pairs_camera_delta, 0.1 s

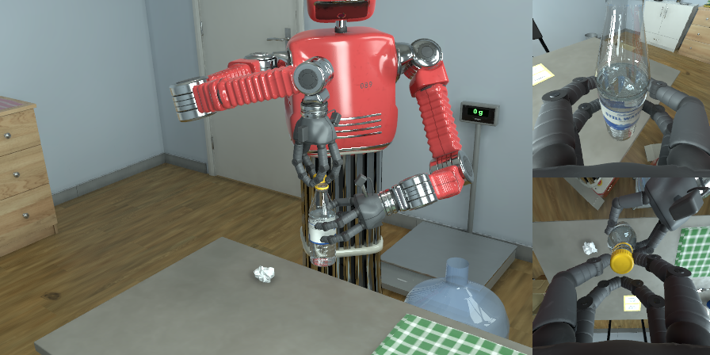R 113 2 1313, 5 93 37, 76 21 -62, 23, tips 18 -19 146, 18 21 146, -18 3 145, -18 -6 145. L 133 115 1373, -93 35 15, 1 -37 93, 47, tips 18 32 145, 18 -31 146, -18 -32 146, -18 34 146. Camera 1521, -6 -93 -37

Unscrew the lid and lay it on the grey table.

R: position x=+0 y=+0 z=+0 grip=-15 thumb thumb_x=+0 thumb_y=+30 thumb_z=-15 index index_x=+0 index_y=-43 index_z=-26 middle middle_x=+0 middle_y=-39 middle_z=-31 ring ring_x=+0 ring_y=+38 ring_z=-30 | L: position x=+0 y=-1 z=+0 grip=-15 thumb thumb_x=+0 thumb_y=-29 thumb_z=-10 index index_x=+0 index_y=+44 index_z=-20 middle middle_x=+0 middle_y=+43 middle_z=-19 ring ring_x=+0 ring_y=-44 ring_z=-18
